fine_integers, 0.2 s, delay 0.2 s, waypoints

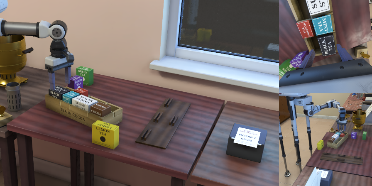R 664 14 110, 0 -1 -100, -99 10 0, 73. Base. Camera -468 -976 750, 80 44 -41, 50 -86 5
66382,1440,10974,21031,-23333,107,7256,0,0,0

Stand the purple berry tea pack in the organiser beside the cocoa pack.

76668,4169,12625,20928,-23263,153,7252,3,20,0
